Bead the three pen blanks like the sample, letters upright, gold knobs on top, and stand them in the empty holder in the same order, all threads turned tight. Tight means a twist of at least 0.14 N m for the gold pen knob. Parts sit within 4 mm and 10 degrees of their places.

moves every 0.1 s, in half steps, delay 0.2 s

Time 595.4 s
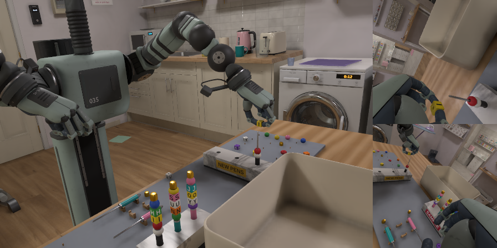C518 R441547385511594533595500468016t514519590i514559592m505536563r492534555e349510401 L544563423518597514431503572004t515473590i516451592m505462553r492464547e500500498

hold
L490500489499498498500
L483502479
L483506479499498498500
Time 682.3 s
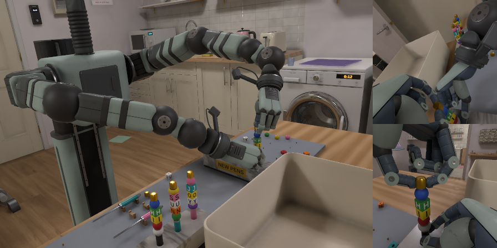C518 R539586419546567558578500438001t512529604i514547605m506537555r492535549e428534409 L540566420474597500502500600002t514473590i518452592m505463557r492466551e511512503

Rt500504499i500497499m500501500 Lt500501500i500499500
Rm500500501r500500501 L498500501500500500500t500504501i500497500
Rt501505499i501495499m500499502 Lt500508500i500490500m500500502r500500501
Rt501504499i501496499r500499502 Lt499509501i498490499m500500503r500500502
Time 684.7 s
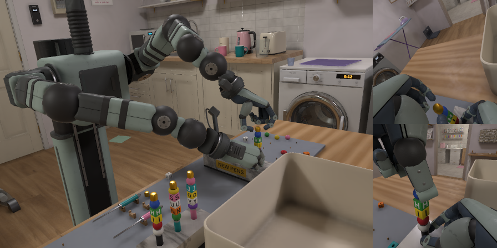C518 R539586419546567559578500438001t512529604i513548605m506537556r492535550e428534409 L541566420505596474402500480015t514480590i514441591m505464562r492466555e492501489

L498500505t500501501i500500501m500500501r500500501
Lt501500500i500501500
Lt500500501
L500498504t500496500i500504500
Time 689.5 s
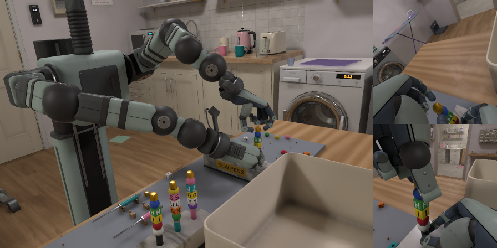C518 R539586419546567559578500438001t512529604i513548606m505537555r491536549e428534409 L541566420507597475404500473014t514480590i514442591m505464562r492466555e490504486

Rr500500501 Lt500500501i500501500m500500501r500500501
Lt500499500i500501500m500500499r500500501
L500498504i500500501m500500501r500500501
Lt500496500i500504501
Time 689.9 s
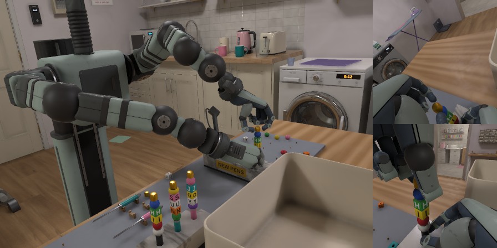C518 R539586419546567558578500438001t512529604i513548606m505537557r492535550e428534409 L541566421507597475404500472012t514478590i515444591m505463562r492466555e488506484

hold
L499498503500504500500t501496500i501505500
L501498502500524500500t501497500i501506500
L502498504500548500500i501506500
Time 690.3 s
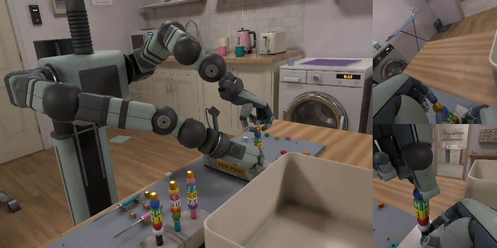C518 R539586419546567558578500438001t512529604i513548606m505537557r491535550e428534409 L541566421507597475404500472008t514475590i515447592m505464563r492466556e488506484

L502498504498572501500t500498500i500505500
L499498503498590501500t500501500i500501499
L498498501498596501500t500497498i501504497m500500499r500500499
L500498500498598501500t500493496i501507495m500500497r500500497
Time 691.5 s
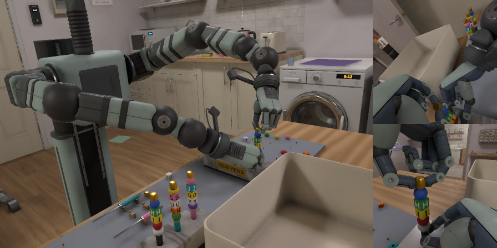C518 R539586419546567558578500438001t512529604i514547605m505537555r491536549e428534409 L541566420475597497491501600003t515473590i516453592m505463557r492466551e511508507

Rt502510497i501492497 L497498504501502502500t500501500
L497498504t500501500i500499500
Rt502509497 Lt500501500i500499500
Rm500501499 Lt500503499i500497499
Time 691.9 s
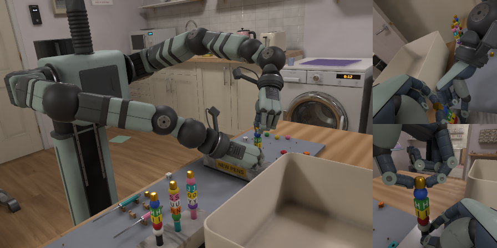C518 R539586419546567558578500438000t512530604i514548605m505537553r491536547e428534409 L541566420474597500502500600004t515474590i516451592m505463558r492466552e511512503

Lt499507500i499491499m500500501r500500501
Lt499509500i499490499m500500503r500500502
Lt499506501i498492500m500500503r500500502
Lt499501500m500500503r500500502
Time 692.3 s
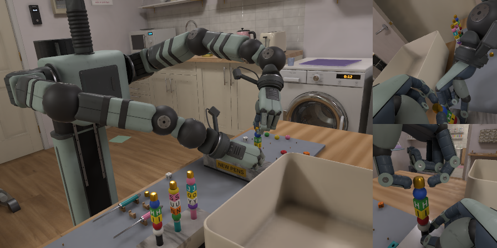C518 R539586419546567558578500438001t512530604i514547605m505538553r491536547e428534409 L540566420474597500502500600012t515479590i516446591m505463559r492466553e511513503

Lt500498500
Lr500500501
hold
L497496504500496500500
L497496504500480500500
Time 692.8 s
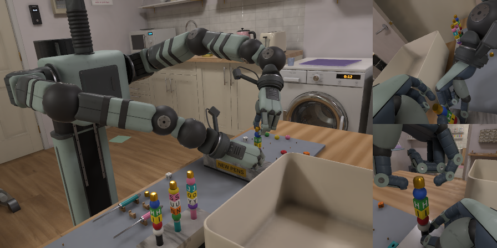C518 R539586419546567558578500438001t512530604i514547605m505538553r491536547e428534409 L540566420474597501502500600017t514481590i514440591m505463562r492466555e511513503

L498494505499458498500
L498494505500430500500
L498494505500410500500
L498498505502400499500
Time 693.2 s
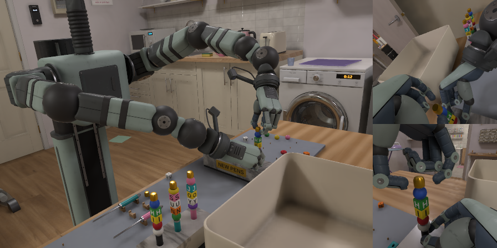C518 R539586419546567558578500438001t512530604i514547605m505538553r491536547e428534409 L541566420474597495480500598017t514481590i514440591m505463562r492466555e511508507

L498498505501398497500e474472484
L497498504501398497500
L497500504501398497500
L497500504502396499500
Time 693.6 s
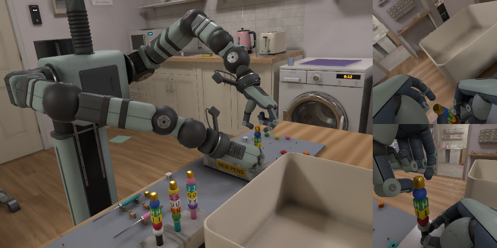C518 R539586419546567558578500438001t512530604i514548605m505538553r491536547e428534409 L541565420484596479420500560017t514481590i514440591m505463562r492466555e508498510

L496502502502400499500t500499500i500502500
L495502503502418499500i500501500
L495504503500442500500t500496499i500504499m500500499r500500499
Rt502506498i500494498 L495504503500468500500t500498500i500502500m500500501r500500501
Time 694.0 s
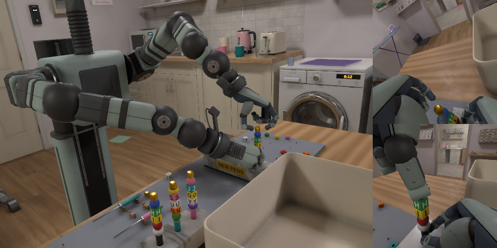C518 R539586419546567559578500438001t512530604i514547605m505538553r491536547e428534409 L541566420502597474400500492016t514481590i514441591m505463562r492466555e496499493

Rt502503499i500497499m500499501r500499501 Li500503499m499500500r500500501
Rm500499503r500499502 Lt500495499i501505498m500500498r500500498
Lt500501500i500500501m500500501r500500499
Rm500499503r500499502 Lt500498500i500502500m501500500
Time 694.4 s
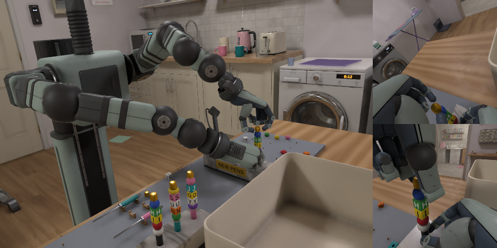C518 R539586419546567558578500438001t512529604i513548605m505538553r491536548e428534409 L541566420507597475404500472012t514478590i514444591m505464562r492466556e488506484

L500498504t500500501i500501502m500500502r500500501
L499498507t500497501i500504501r500500501
Lt500496500i500504500
L500498504500504500500i501505500
L502498504500524500500t501498500i501506500
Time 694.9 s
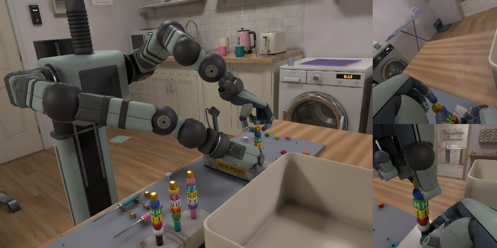C518 R539586419546567558578500438001t512529604i513548605m505537556r492535550e428534409 L541566421507597475404500472008t514476591i515447592m505464562r492466555e488505484

L502498504500548500500t500502500
L502496504498572501500t500500499i500501499
L499496503498590501500t500495497i500503497m500500498r500500499
L498498501498598501500t501491496i501506496m500500497r500500497
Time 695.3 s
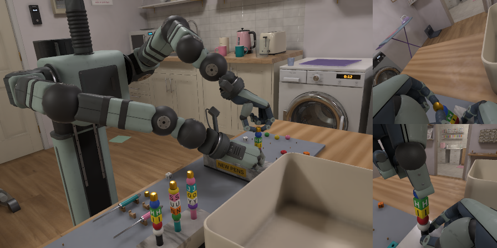C518 R539586419546567559578500438001t513529604i513548605m505537556r492534550e428534409 L541566420503597475401500489004t515474591i515452593m505464563r492466555e493501490

L499498498498598501500t501491496i502508495
Rt501505499i501496499 L498496496498598501500m500500497
Rt501506498i501495498 L498498496498598501500t501491497i502509495m500500497r500500498
Rt501508498i501494498m500501499r500501499 L498498496498598501500r500500498
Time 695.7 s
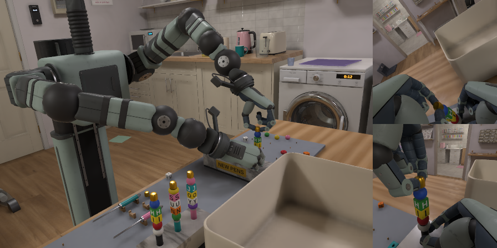C518 R539586419546567558578500438001t513529604i513548605m505537556r492534550e428534409 L541566420486597479416500554002t515473589i516452591m505464560r492466553e506497508

Ri501493498m500501498 L499498498498596501500m500500497r500500498
Rt502509497i501492497r500501498 L497498499498582501500i500510495r500500498
Rt502510497m500500498 L496500500498566501500t501494497i499508495
Rm500500498r500501498 L494500501500538500500t500498499i499503498m500500501r500500501
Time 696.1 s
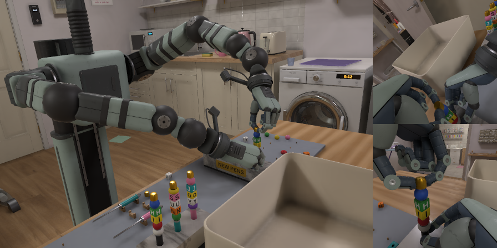C518 R539586419546567558578500438001t512529604i514547605m505537556r491535549e428534409 L541566420475597493471500596002t515472590i518452592m505464557r492466551e511504509

Ri501493498 Lt500501500i499500500
Li500499500
Lt500501500i500498500
hold
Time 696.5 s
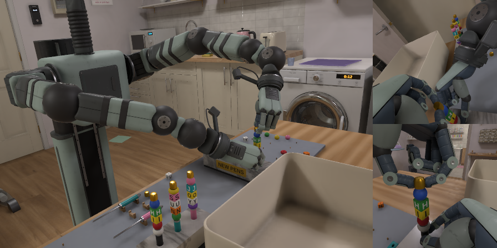C518 R539586419546567558578500438001t512529604i514547605m505538553r491536547e428534409 L540566420475597501502500600003t514473590i518452592m505464557r492466551e511512503

Lt500503500i500497499
Lt500507500i500491500m500500502r500500501
Lt500509500i498490500m500500504r500500503
Rt501508497 Lt500506500i497492500m500500504r500500503
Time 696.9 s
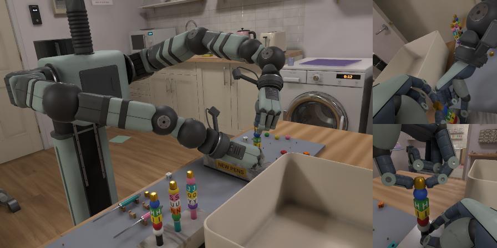C518 R539586419546567558578500438000t512529604i513547605m505538553r491536547e428534409 L540566420474597500502500600005t514474590i518450592m505463557r492466551e511512503

Rt502509497 Lt500501501i497497500m500500503r500500503
Lm500500502
Lt500499500i499500500
L497496504
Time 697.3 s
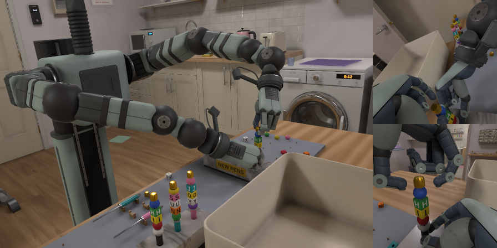C518 R539586419546567558578500438000t512529604i513547605m505538553r491536547e428534409 L540566420474597500502500600018t514482590i515440592m505464561r492466554e511512503

L497496504500496500500
L497496504500480500500
L498496505500458500500
L498494505500432500500
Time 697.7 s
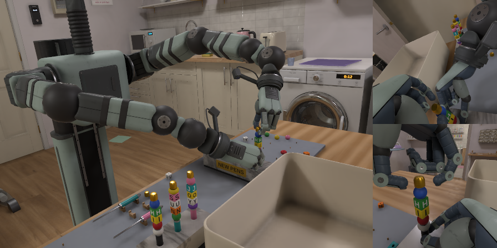C518 R539586419546567558578500438000t512530604i513547605m505538553r491536547e428534409 L540566420474597500501500600017t514481590i514440592m505464562r492466555e511512503

L498494505500410500500e498456532
L498496505502400499500
L498498505502396499500
L497500504501396497500
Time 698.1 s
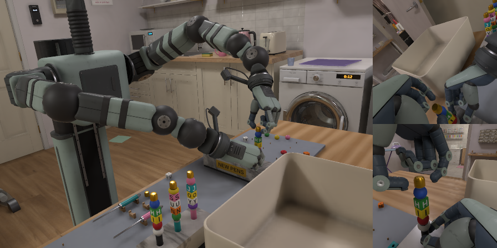C518 R539586419546567558578500438000t512530604i513547605m505538553r491536547e428534409 L540565420476596488456500590017t514481590i514440592m505464562r492466555e511502511

L497500504501398497500
L497500504501398497500
L496500502501400497500t500499500i500502500
L495502503502418499500i500501500
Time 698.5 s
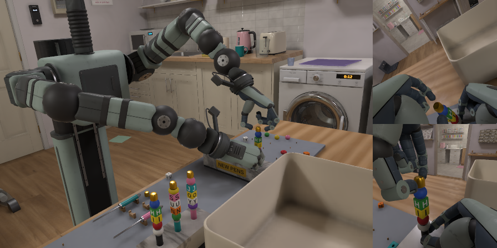C518 R539586419546567558578500438000t512530604i513547605m505538553r491536547e428534409 L541565420490596476406499535017t514481590i514440592m505464562r492466555e504497504

L494504501500442500500t500496499i500504498m500500499
Rt501507498i501493497 L495504503500468500500t500498500i500502500m500500501
Rt501504499i501496498 Lt500498499i500503499m500500499
Rt501503500i501497499m500500502r500499502 Lt500501501i500500501m500500501
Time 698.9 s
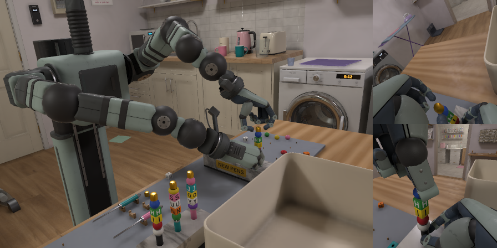C518 R539586419546567559578500438000t512530604i513547605m505538553r491536547e428534409 L541566420506597475403500476015t514480590i514442591m505464562r492466555e490504486

Lt500500501i500501500
Rm500499503r500499503
Rt501505498i500495498 L501498502t501496500i501504500
Rt501506498i501494498m500500501r500500501 L502498504t501495500i501504501
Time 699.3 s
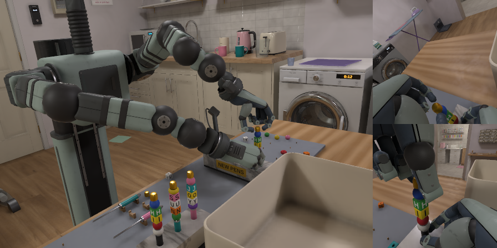C518 R539586419546567558578500438001t512529604i514548605m505537554r492536548e428534409 L541566421507597475404500471013t514479590i514444591m505464562r492466555e488505484

Rt500504499i500496499 Li500504501
L500498504500504500500t500497500i500505500
Rm500500501 L502498504500524500500t499503500i500505500
L502498504500550500500i501506500
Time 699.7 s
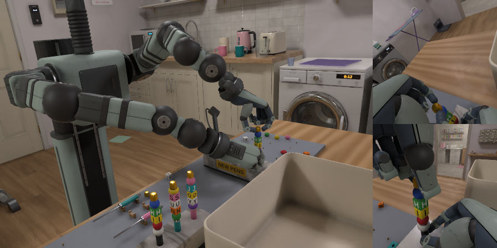C518 R539586419546567558578500438001t512529604i514548605m505537556r492535550e428534409 L541566420507597475404500472007t515475591i515447592m505464563r492466555e488506484

R500500504498500501500 L502498504498574501500i501505500
L501496502498590501500i501505500
L498496501498596501500t500498499i500502499
Rt502506498i501494498 L497498499498596501500t501493498i501504497m500500498r500500499e559512572
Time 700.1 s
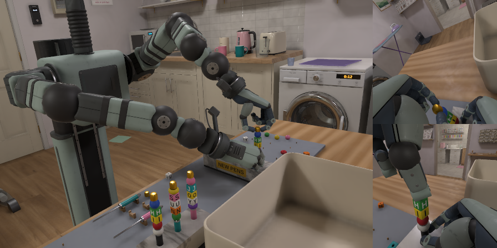C518 R539586419546567558578500438001t512529604i513548605m505537557r492535550e428534409 L541566420499597475400500504006t514477591i516453592m505464563r492466555e497499495

Rt502507498m500500499 L499498498498598501500t501490496i501507494m500500497r500500497
Rt501508498i501493498m500500498r500500499 L501498497499600503500t501490496i502509494
Rt501509497i501492497r500500498 L499498498498600501500t501490496i502511494m500500497
Rt501510497m500500498 L496500497498594501500m500500497r500500498
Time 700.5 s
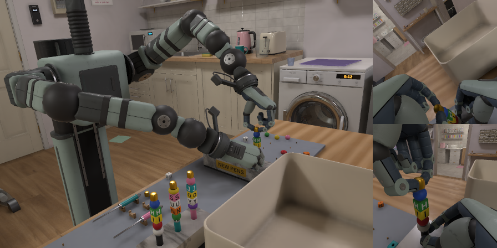C518 R539586419546567558578500438001t512529604i513547605m505537557r492535550e428534409 L541566420483597481426500568004t515475590i516454592m505464561r492466554e509499510

Rt502511497i502491497m500501498r500501498 L497500499498582501500r500500498
L496500502500566500500t500493497i501509495
L495502503500538500500t500498499i500503498m500500501r500500501
Lt500501500i500499500
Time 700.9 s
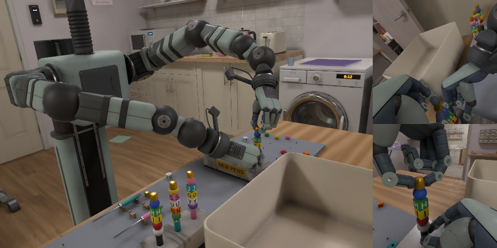C518 R539586419546567558578500438000t512529604i514546605m506537554r492536548e428534409 L541566420475597496485500599003t515475591i516454593m505464558r492466551e512508507

L497500504
Lt500501500i500499500
Lt500501500i500499500
Lt500504500i500497500
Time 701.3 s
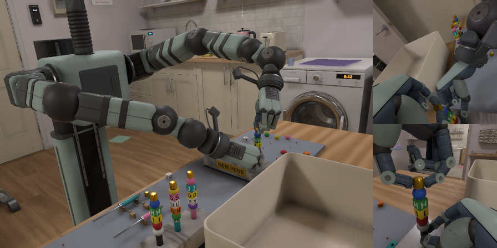C518 R539586419546567558578500438000t512530604i514547605m505538553r491536547e428534409 L541566420474597500502500600005t515476591i515453593m505464558r492466552e511513503

Lt499508499i499491499m500500501r500500501
Lt498510500i498488499m500500502r500500502
Lt499505500i499491499m500500503r500500503
Lt499500500
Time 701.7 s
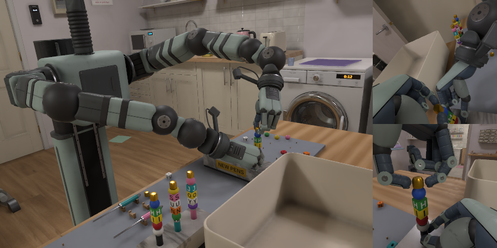C518 R539586419546567558578500438000t512530604i514547605m506538553r491536547e428534409 L541566420474597500502500600011t515479591i515449593m505464559r492466552e511513503

Lt500497500m500500502
Lt500497500
Lt500498500
L497496504500496500500
L497496504500480500500t500499500
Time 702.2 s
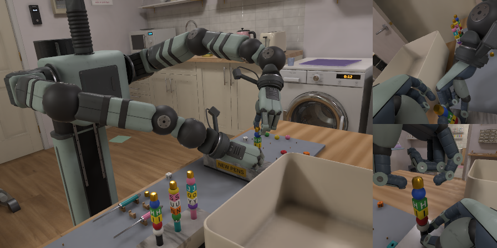C518 R539586419546567558578500438000t512530604i514547605m506538553r491536547e428534409 L540566420474597500502500600018t514482591i514440592m505464562r492466555e511513503

L498494505500458500500
L499496507500430500500
L499496507500408500500
L498496505502400499500
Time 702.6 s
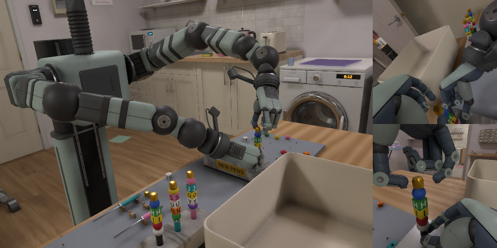C518 R539586419546567558578500438000t512530604i514547605m506538553r491536547e428534409 L541566420474597495480500598017t514481591i514440592m505464562r492466555e511508506

L500498504501398497500
L497498504501398497500e465484455
L498498505501398497500
L497500504502398499500
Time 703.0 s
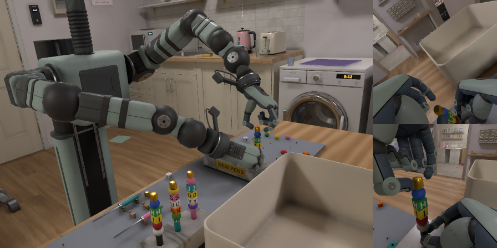C518 R539586419546567558578500438000t512530604i514547605m505538553r491536547e428534409 L541565420484596479419500559017t514481591i514440592m505464562r492466555e508498510

L496502502502400499500t500499500i500502500
L494504501502418499500i500501500
L495506503499442498500t500496499i500504499m500500499r500500499
L495504504500468500500t500498500i500502500m500499500r500500501
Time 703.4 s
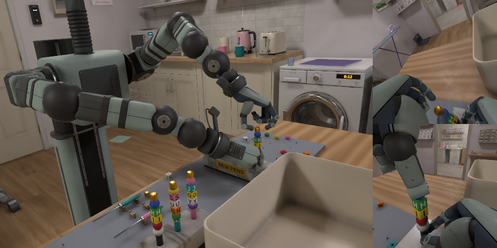C518 R539586419546567558578500438000t512530604i514547605m506538553r491536547e428534409 L541565420502597474400500491016t514481591i514441592m505464562r492466555e496499493

Lt500497499i500503499m500500499r500500501
Rt503510497m500500499 Lt500501500i500500501m500500501r500500501
Lt500499500i500502500
Lt501500500i500499500
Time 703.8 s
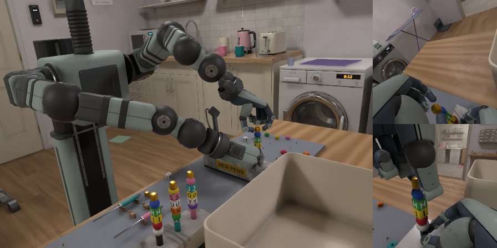C518 R538586419546567558578500438000t512530604i514547605m505538553r491536547e428534409 L541566420507597475404500471012t514478590i514444591m505463562r492466556e488506483

hold
Lt500498500i500503500
L499498507t500496500i500505500
hold
Lt500496500i500505500
L500500504499512498500i500505500e509486514
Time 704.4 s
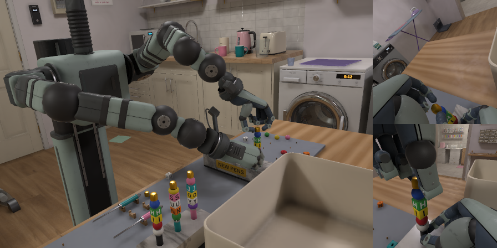C518 R538586419546567558578500438000t513530604i514547605m506538553r491536547e428534409 L541566420507597476404500472009t514476590i515446592m505464563r492466556e488506484

L502498504500536500500t500503500i501505500
L503498505498562501500t500502500i500501500
L502498504498582501500t500498499i500503498m500500499r500500499
L501498502498594501500t501493497i501505496m500500497r500500497
